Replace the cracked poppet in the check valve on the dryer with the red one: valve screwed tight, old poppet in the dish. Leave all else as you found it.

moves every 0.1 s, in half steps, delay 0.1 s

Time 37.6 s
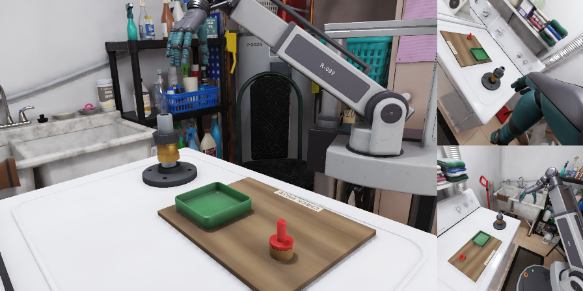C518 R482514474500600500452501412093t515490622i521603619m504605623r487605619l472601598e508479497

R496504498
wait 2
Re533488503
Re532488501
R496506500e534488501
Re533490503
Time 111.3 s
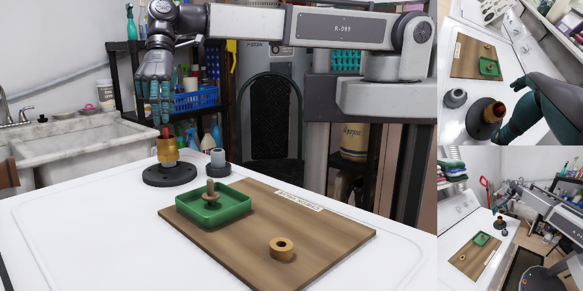C518 R471538423500600500496500400093t515493622i524601620m507601623r491531578l482532570e489492456

R583512497t500511500i500490502m500489500
R592520496t500509500i500493501m500495500
R583534497t500507501i500497501m500497500r500500499l501500500
R557556498t500497500i500498500r500500499l501500501
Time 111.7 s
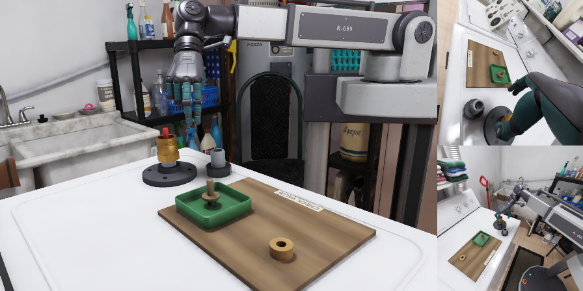C518 R488540423499600500496500400068t515506622i524589623m507589623r491531578l482532570e506493456

R525568498t500498500i500497500m500496500r500500499
R507562498t500501500r500499500
R498544499t500503500r500499500
R498524499t500505500i500497501m500497500r500500499
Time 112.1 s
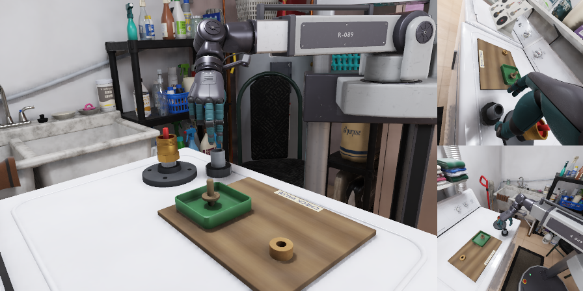C518 R497551423500600500496500400064t515506622i524586623m507586623r491531578l482532570e514503457

Rt501516498i500491500m500491499r500499497l501500498
Rt500501500i501500500m500501500r500500499l500501500
Ri500503500m500503500
hold
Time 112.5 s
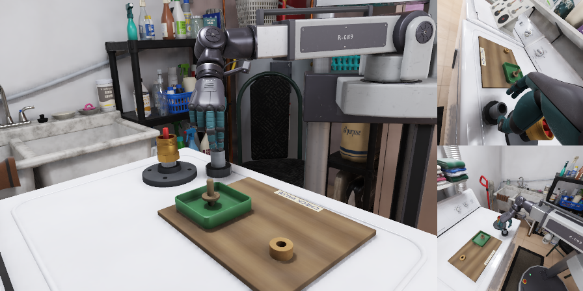C518 R497554423500600500497500400048t516517622i524580623m506580623r491531577l482532569e514505457

hold
hold
R496512499t500504500i500501500m500497500
R497522500t500507500i500497500m500493500
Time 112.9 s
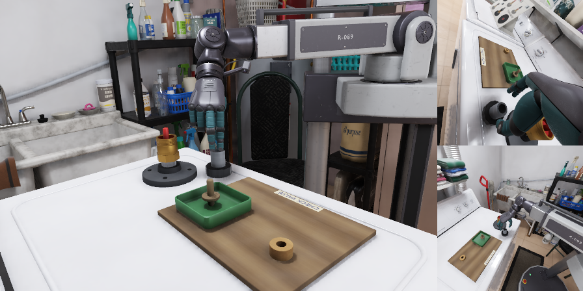C518 R497554423500600500497500400060t515510622i524585623m507585623r491531578l482533570e514505457

R497534500t500510500i500494500m500490500
R498536499t500510500i500492500m500489500
R497530497i500493500m500489500
R498522499i500494500m500489500
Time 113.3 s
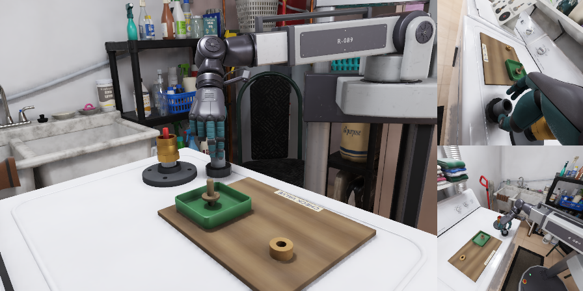C518 R497560423500600500497500400040t515520622i524579623m507574623r491531578l482533570e514509457

Rt500503500i500494500m500495500
R497506500t500504500i500493500m500495500
Rt500499500i500491500m500499500
Ri500491499
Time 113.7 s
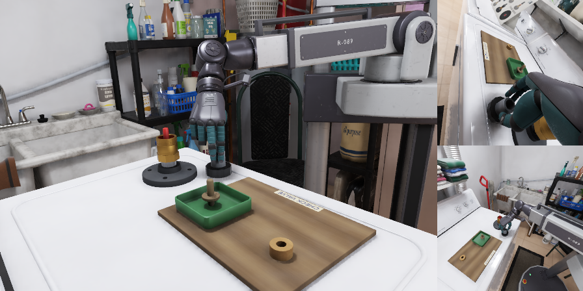C518 R497562423500600500497500400030t515524623i524571624m507567623r491531578l482533570e514511457

Rt500511497i499493499m499494498r500500498l501500499
Rt502523493i499490498m499489496r500499496l501499497
Rt501519494i499494498m500492497l502499496
R497502497t502520494i499491498m500490496r500499496l502499496
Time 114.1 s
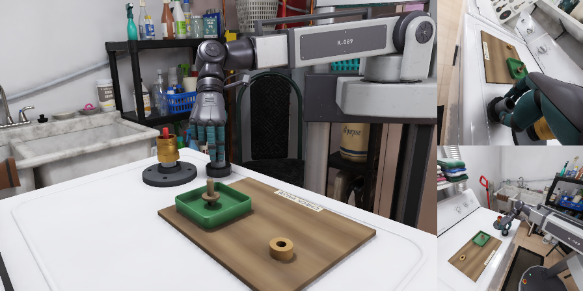C518 R497562423500600500497500400025t515525622i524566623m506565623r491531576l482532568e514511457

R497494497t502522493i498489497m500488495r500499496l502500496
R498482499t502523492i498487497m499487495r500499496l501499496
R498466499i498488497r500499496l501499496
R498450499r500499496l501499496
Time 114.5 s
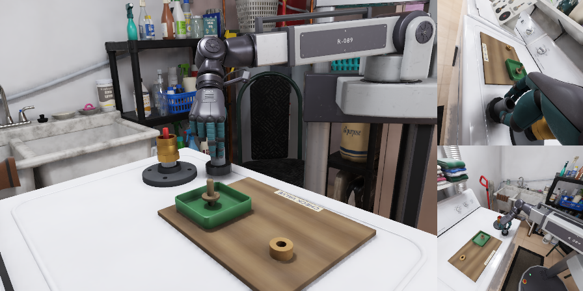C518 R497559423500600500497500400024t515526622i524566623m506565623r492530572l483531563e514509457

R498434499r500499496l501500497
R498422499t502527490i498486496m500486494r500499496l500500498
R497414497t503530488i498485496m500484493r500499496l500500498
R491412498t503533486i498483495m500483492r500500496
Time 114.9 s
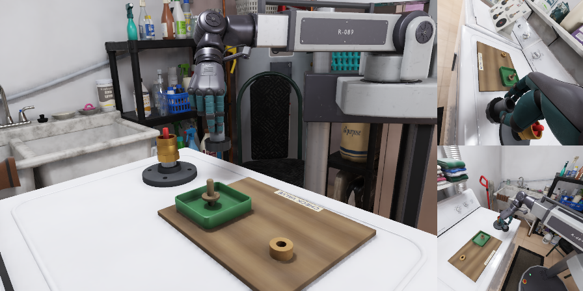C518 R497543423499600500496500400024t515526622i523565623m506565623r492528568l483530559e514498457

R470422498l500501499
R447438497r500500497
R422470497r500500497
R409496494
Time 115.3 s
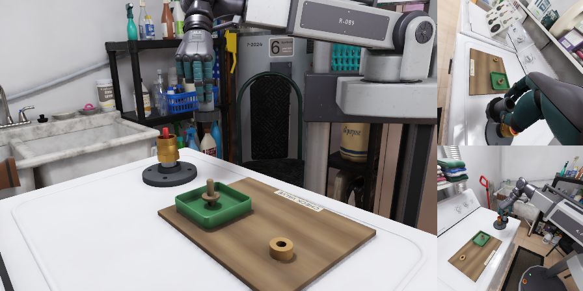C518 R489528423500600500496500400024t515526622i524565623m506565623r492528565l483531557e508484456

R411510494t503531486i497484495r500501498
R424512497t503530487i497485495m499484492
R442510498
R459508497
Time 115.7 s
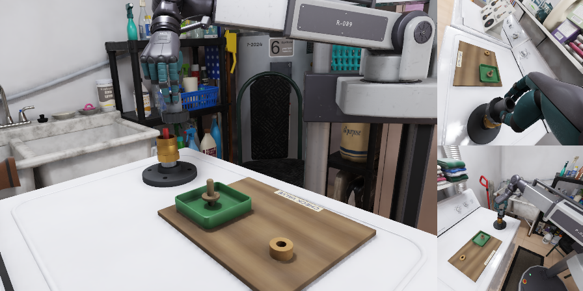C518 R473529422500600500497500400024t515526622i524565623m506565623r492529564l483531556e491484455

R477506496t504531486i498483495m499483492
hold
hold
hold
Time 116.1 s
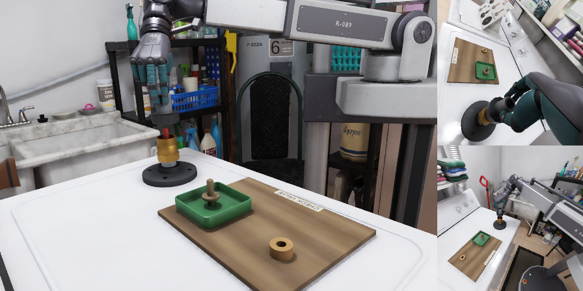C518 R469529422500600500496500400023t516527622i524566623m506565622r492529564l483531557e486484455

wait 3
R496506499
R496510499
R494514498t502531487
R496514499
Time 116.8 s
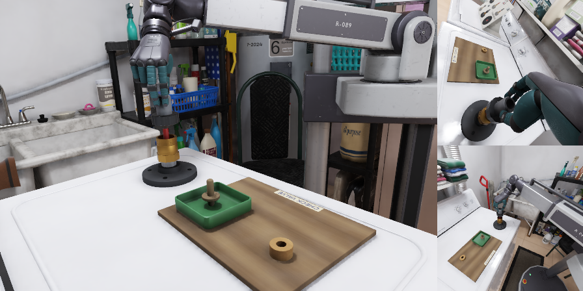C518 R469530422500600500496500400023t516527621i524566623m506565622r492529564l483531557e486485455

R496514499
R497514500
R497516497
R497516497
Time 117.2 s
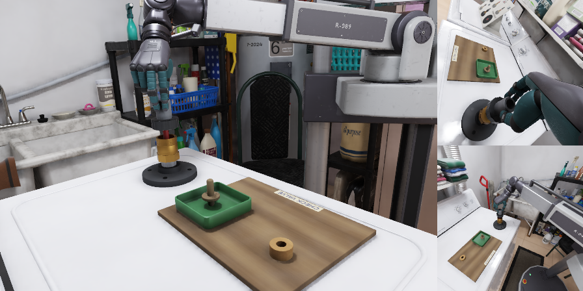C518 R468533422500600500497500400023t515526622i524565623m506565622r492529564l483531557e486487455

R497514497
R498514499
R498516499
R497516497
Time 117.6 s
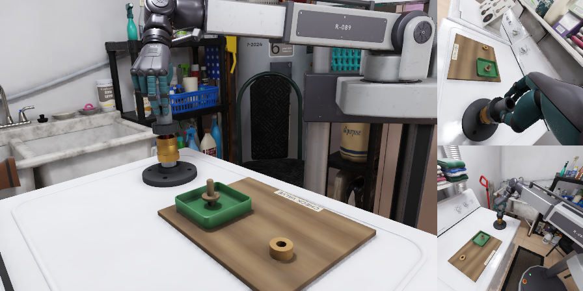C518 R469535422500600500496500400023t515526622i524565623m506565622r492529564l483531557e486489455

R496514499
R496514499
R498514499
R498516499
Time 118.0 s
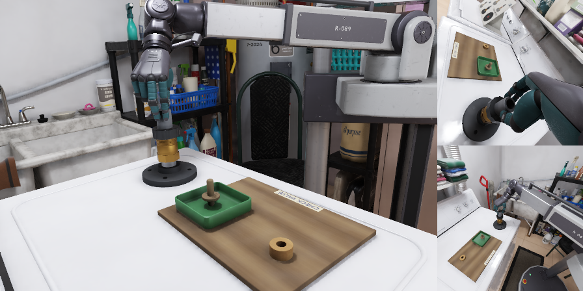C518 R468538422500600500496500400023t516527622i524566623m506565622r492529564l483531557e486491455

R498516499
R497516497
R497512497
hold
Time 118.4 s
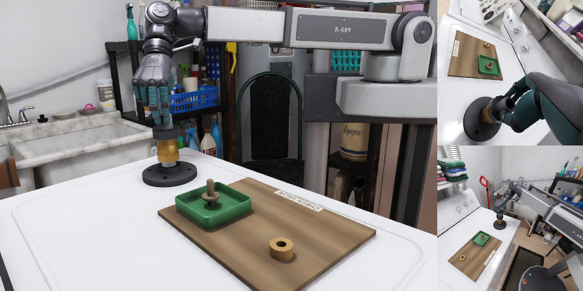C518 R468540422500600500497500400023t515526622i524565623m506565622r492529564l483531557e486493455

R497504497
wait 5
R497504500t501521493i498488497m500488495
Rt500505499i499497500m500497499r500500499
Rt500499500i500501500m500501500r500500499l500500499
Rr499500500l499500500
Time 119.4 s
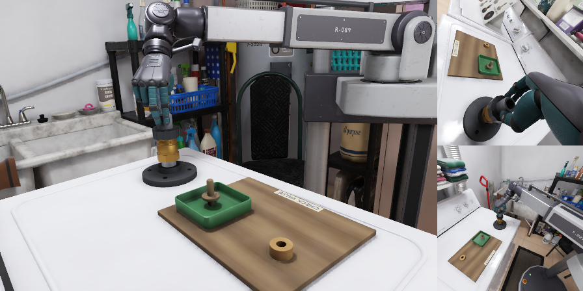C518 R468540422500600500497500400025t515525622i524566623m506566623r492529564l483531556e486493455

R497504500500498500500i500501500m500501500r499500500l500500501
R499504502501496498500t500499500r500500501l500500501
R499504502501496498500t500497500i500503500m500503500r501500500l501500500
R499504502500496500500t500493500i500508500m500508500r500500503l500500502
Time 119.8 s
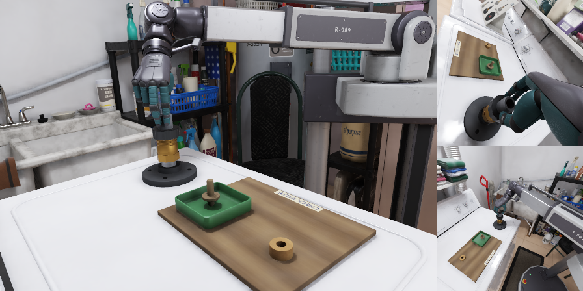C518 R469540422500600500498500400029t515524622i524569623m506568623r492529565l482531557e486493455

R499504502500494500500t500492500i499513499m500513499r500501506l500500506
R498506499500494500500t500491500i499513500m500513500l500500510
R497516497t500490500i500512500m500511500r499502509l500501507
R497528497t500491500i500507500m500508500l500501508
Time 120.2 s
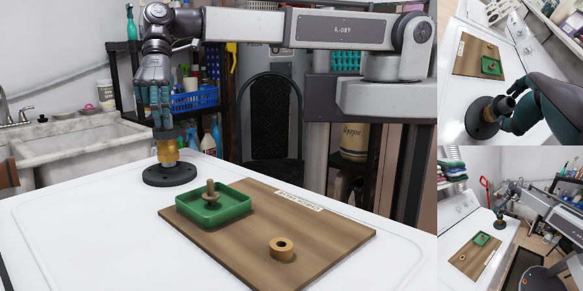C518 R469541423500600500502500400052t515515622i524582623m506581623r492530571l482531564e485493455

R497532497i500504500
R498530499r500501503
R498522499l500501502
hold
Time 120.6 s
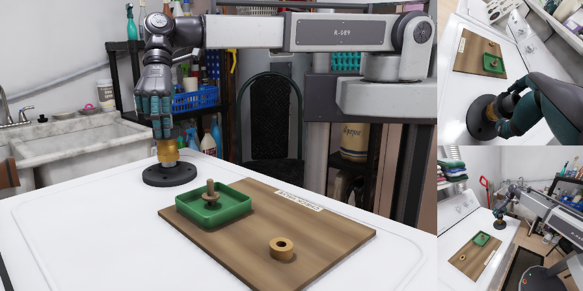C518 R469546423500600500502500400065t515508622i524588623m506588623r491531578l482532569e485498455

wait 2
Rt500503500i500497500m500496500
Rt500506500i500494500m500493500
R496504499500502500500t500509500i500491500m500490500
R496504499500504500500t500510500i500490500
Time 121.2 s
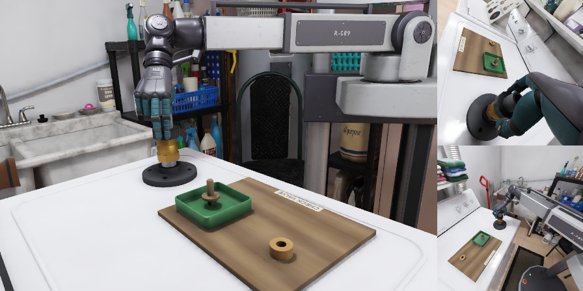C518 R469547423500600500502500400060t515510622i524585623m506585623r491532578l482532570e485499455

R497504500500506500500i500502500m500501500
R497504500501514498500t500501500i499498500m500497500r500499499
R497504500501548498500t501508499i499494500m500493499r500499496l501499497
R498504499500584500500t501513498i499488500m500488498l502499496
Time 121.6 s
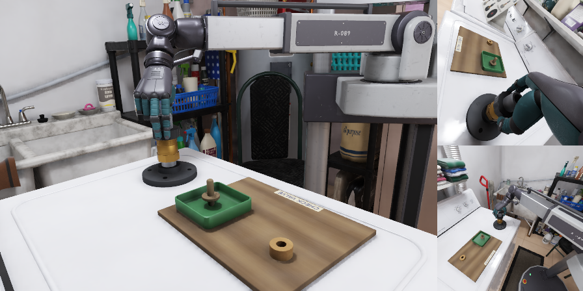C518 R469547423500600500496500400054t515515622i524585623m506584623r491531578l482532570e486499455

R500504500500602500500t501514497m500490498r500499496
R498504499500606500500t501516497i499488500m500488498r500499496l502500496
R497504500500606500500r500499496l501499496
R497504500500606500500r500499496l501499496
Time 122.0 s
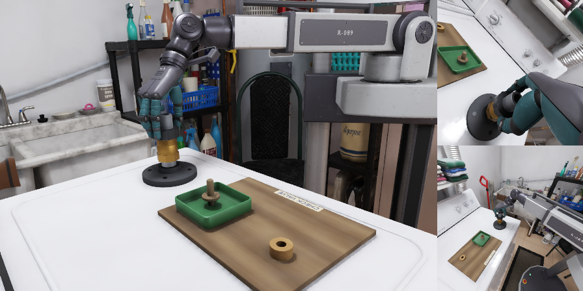C518 R469547423501600500436501423052t515515622i524582623m506582623r492530574l483531565e503499452

R498506499502606501500i498489499r500499496l501499496
R498506499502606501500r500499496l501500496
R498506499503606500500
R497506500503604500500m500491498r500499496l500500498
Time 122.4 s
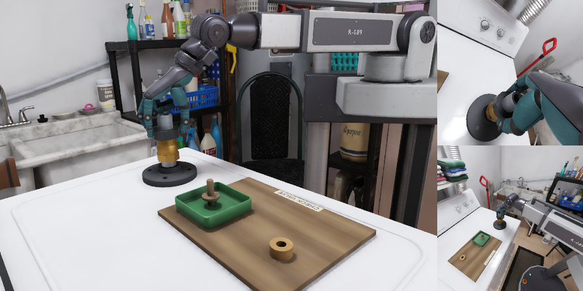C518 R469547423501600499401501489052t516514622i524581623m506580623r492529570l484530560e514499439

R497504500503606500500
R497504500503606500500t501518497i499491500r500500496l500501499
R496506499503606497500
R496506499503606497500
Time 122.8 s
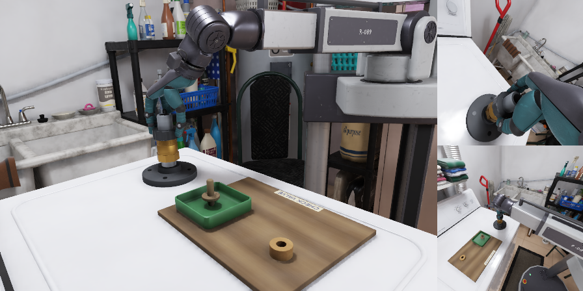C518 R469547423500600499420500560052t516513622i524580623m506579623r492528567l484531557e511499421

R496506499503606497500r500500497
R496504499503600497500
R496504499503564497500
R497504500501526498500
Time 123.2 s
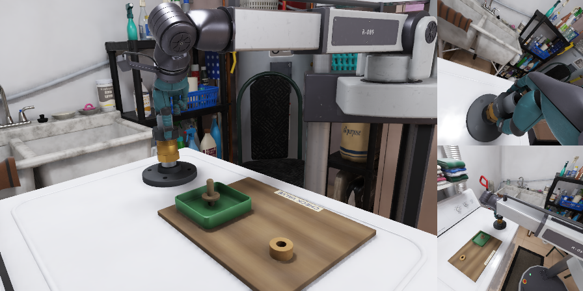C518 R469547423499600499482500598052t514513622i524580623m506579622r492528565l483531556e495499408

hold
hold
R498504499500500500500
Rt504519496r500501498
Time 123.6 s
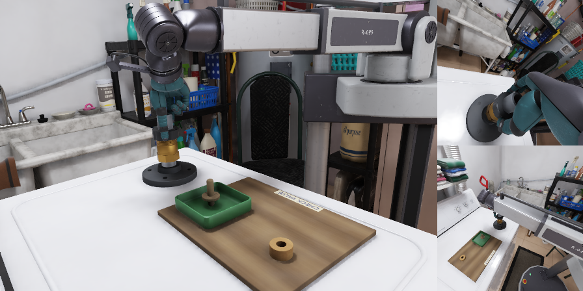C518 R469547423499600500493500600052t514513622i524580623m506579622r492528565l483531556e492499407

hold
hold
R494504500t502516497i500493499m499494499
R494504500500498497500t501507499i500497500m500497500r500500499l500500501
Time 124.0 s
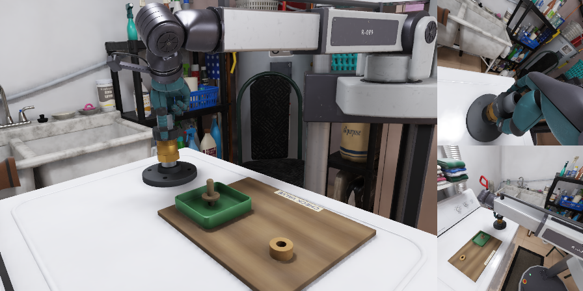C518 R469547422499600500493500600052t516513622i524580623m506579622r492529564l483532556e492499407

R494504500500496497500t500499500i500501500m501500500r500499500l501500500
R496504502501496498500m501501500r500499500l501500500
R497504500500494500500t500499500r499500500l501500500
R496504499500484500500i500501500m500501500r500501500l499500500
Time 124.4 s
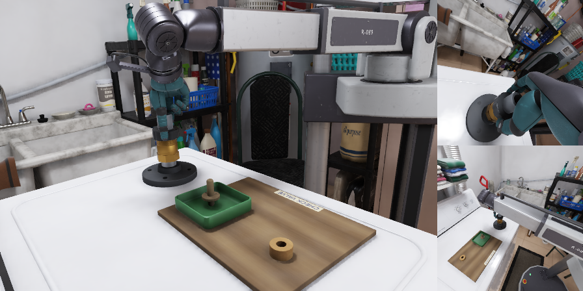C518 R469547423500600500491500600055t515511623i524581623m506580623r493528565l484531556e492499407

R496504499500448500500t500499500i500503500m500503500l499500500
R498504499500410500500t500495499i500506500m500507500r500500502l500500502
R501504498502390501500t499495499r499501507l500499506
R501504498502384501500r499501506l500500510
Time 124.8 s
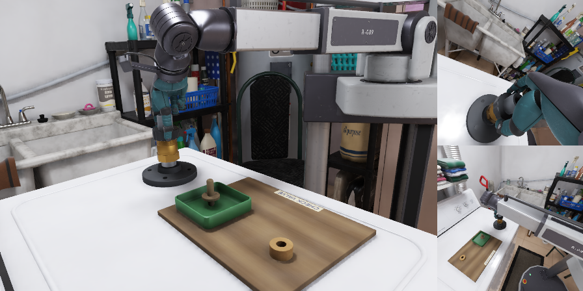C518 R468547423501600500458501591060t516508623i524584623m507584623r492529565l483531556e500499412

R498504499499384502500t499500500i500501500l500499508
R498502499499384502500t500502500r500501503l500501507
R498502499499384502500r500501503l500501506
R498502499499384502500r500501503
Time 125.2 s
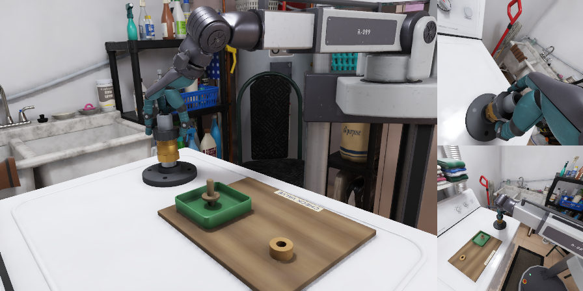C518 R469547423502600500405501530066t515506622i524588623m507588623r492530573l482530565e513499429

R497502500497384503500r500501503
R497502500497386503500l500501502
R496502499497384500500r500500501
R496502499497384500500
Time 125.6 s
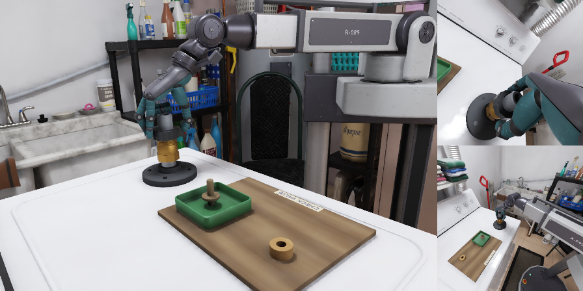C518 R469547423501600502413501450065t515507622i524588623m507588623r492532577l482531569e510499447

R496502499497384500500
R496504499497384500500
R496504499498384499500
R496502499500392497500
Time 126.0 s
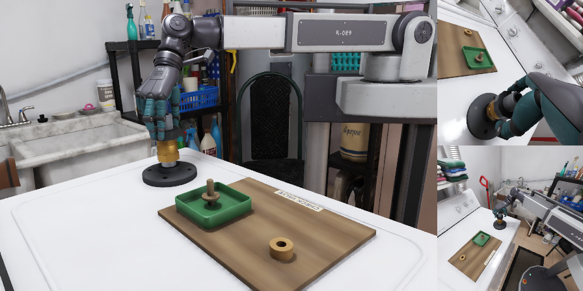C518 R469547423499600501478501402065t515507622i524588623m507588623r492532578l482532570e492499455

R497502497498430496500
R497502497498470496500
hold
hold
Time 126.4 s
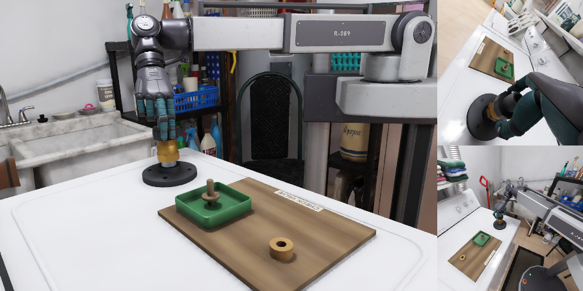C518 R469547423500600500529500404065t515507622i524588623m507588623r492532578l482532570e478499453

R497504497500502500500t500501500i500501500m500498500
Rt500504500i500498500m500495500
R498504499500502500500t500508500i500494500m500491500
R497504500500504500500t500510500i500491500m500489500
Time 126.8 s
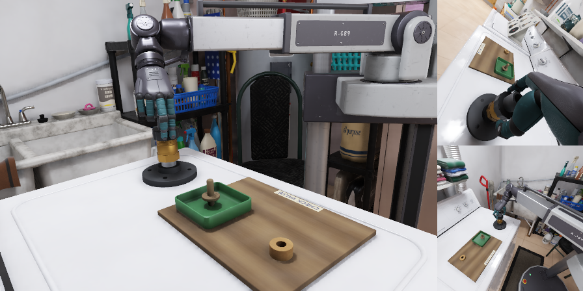C518 R469547423500600500529500404061t515509622i524587623m507585623r492532578l482532570e478499453

R496504499500506500500t500509500i500490500m500501500
R497504500500516500500t500501501i500501500m500499500
R497504500501552498500t500503500i499499500m500495499r500499499l501500499
R497504500501590498500t501509498i499495500m499490498r500499496l501499497
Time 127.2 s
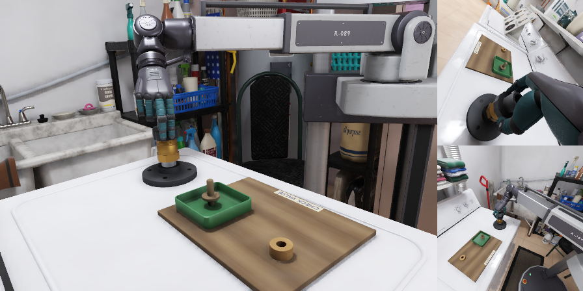C518 R469547423500600500519500402055t515514623i524584623m507584623r492532578l482532570e479499453

R497506500500610500500t501514497i499491500m499488498l502499496
R497506500499614502500i499491500r500499496l502499496
R497504500499616502500t500515497i499489500m500487498r500499496l502500496
R497504500500616500500r500499496l501499496
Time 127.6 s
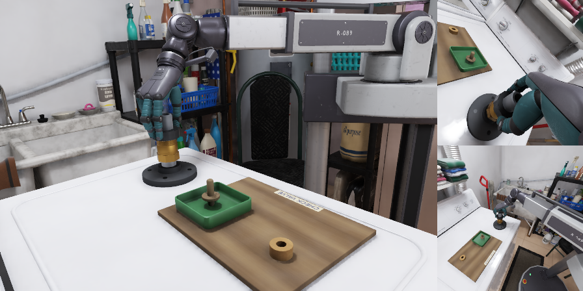C518 R469547423501600500445501417052t516515622i524583623m506583623r492530574l483531566e498499454

R497506500502616501500r500499496l501499496
R497506500502616501500r500499496l501499496
R497506500502614501500r500499496
R497506500503614500500i499491499r500499496
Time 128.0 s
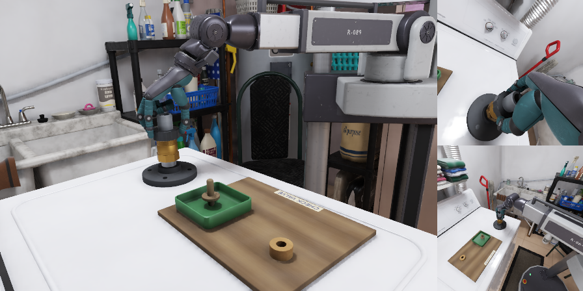C518 R469547423501600499401501485052t517514622i524581623m507582623r492529570l484530560e513499442

R497506500503614500500t498517497m499489498r500499496l500501499
R497506500503616500500
R497506500503616500500i498493500m499491499r499500497l500501499
R497506500503616497500
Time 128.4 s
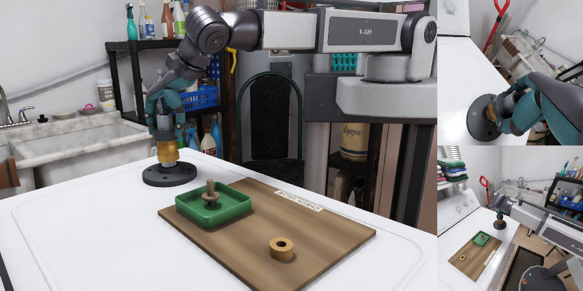C518 R469547423500600499422501562052t517513622i524580623m507580623r492528566l483530558e511499423

R497506500503616497500
R497506500503608497500i499494500r500500497l500501499
R497506500503570497500
hold
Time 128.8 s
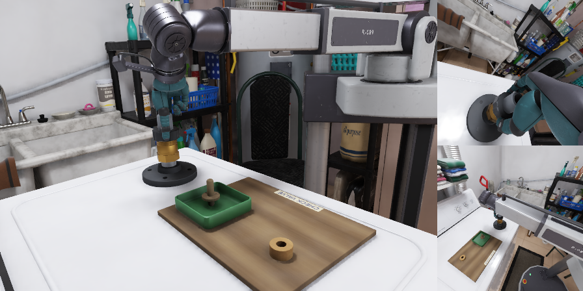C518 R469547423499600500488500599052t515513622i523580623m506580623r492528565l483531557e495499409

hold
hold
R498504499500500500500
hold
hold
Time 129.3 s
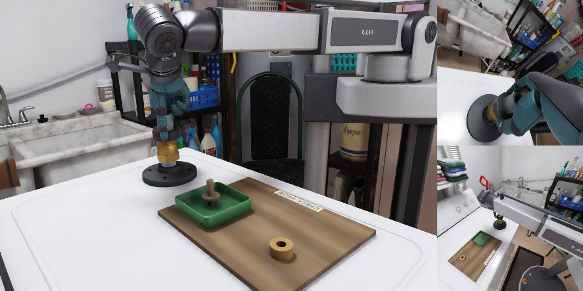C518 R469547422499600500494500600052t515513622i523580623m506580623r492528564l483531556e492499407

hold
R498504499500500500500
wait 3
R497506500500498497500t500513498i500496500m500494499
R497506500500496497500t500504500i500499500m500498500r500500499
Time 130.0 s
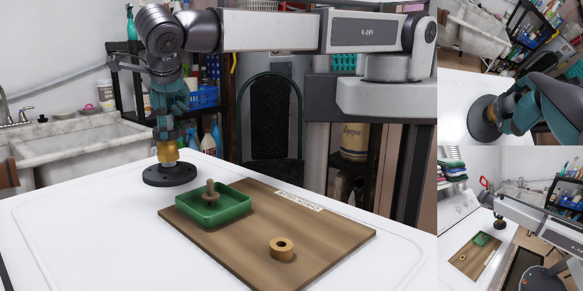C518 R469547422499600500494500600052t515513622i523580623m506580623r492528564l483531556e492499407

R497506500500496497500t500499500i500501500m500501500r500500501
R497506500500496497500r499500500
R498506499500492497500i500501500m500502500r500500499
R498506499498482499500t499500500i500502500r500500499
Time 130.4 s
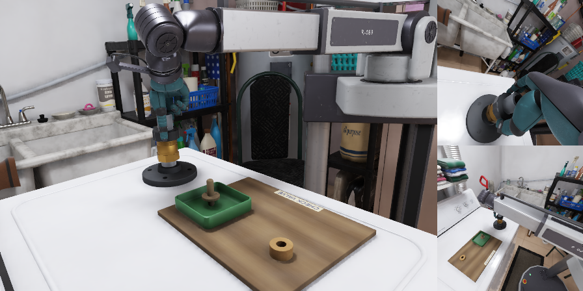C518 R469547423500600500492500600055t515510623i523580623m506581623r492528564l483531556e492499407

R498506499500448500500t499497500i500504500m500504500r500500501l500500501
R498506499500410500500t499495499i500506500m500507500r500500503l500500502
R500506497500388500500t499496499m500506500r500502509l500500505
R500504497500382500500t500499500i500503500m500503500l500500509
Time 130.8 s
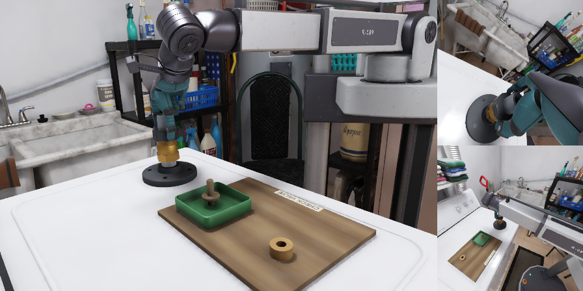C518 R469547423501600500450500587064t515507622i524586623m506586623r492528566l482531557e500499411

R498502496499382502500t500501500r499502508l500500510
R498502496499382502500i500501500r499502506l500501509
R498502499499382502500r499501503
R498502499499382502500r500501502
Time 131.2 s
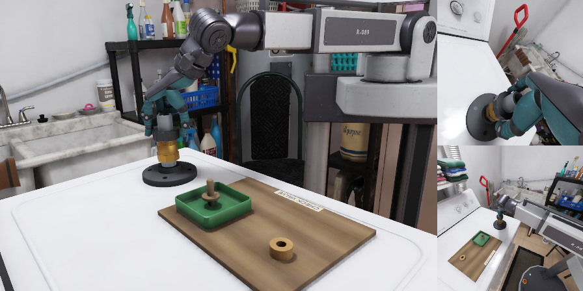C518 R469547423502600501402502521066t515507622i524588623m506588623r491531577l482531568e513499428

R498502499497384503500l500501502
R497502497497384503500
R496502499497384503500
R496500499496384502500
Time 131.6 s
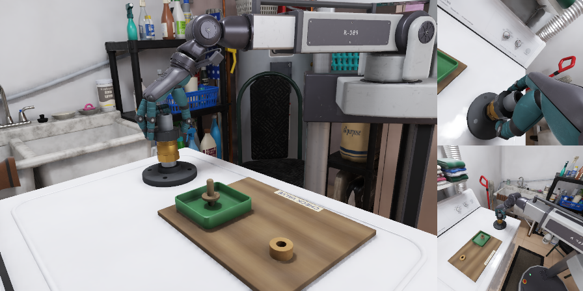C518 R469548423501600502419502442066t515507622i524588623m506588623r491532578l482532570e510499447

R496500499497382500500
R494502498497382500500
R495502496498384499500
R496502499498392499500
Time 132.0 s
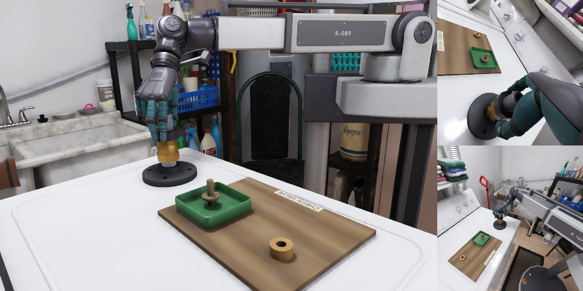C518 R469548423500600501488501401066t515507622i524588623m506588623r491532578l482532570e492499455

R496500499497428497500
hold
R497502497498494499500
hold
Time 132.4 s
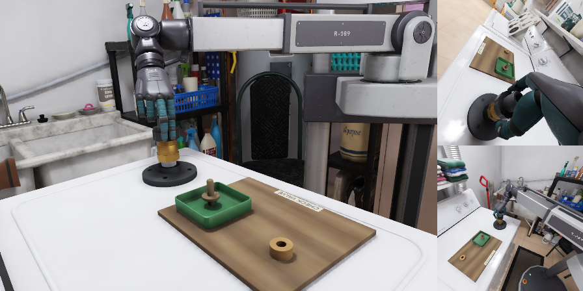C518 R469547423500600500529500404066t515507622i524588623m506588623r491532578l482532570e478499453

Rt500502500i500501500m500498500
R497504497t500505500i500498500m500495500
Rt500508500i500494500m500492500
R497504497500502500500t500510500i500491500m500490500
R497504497500504500500t500509500i500490500m500500499
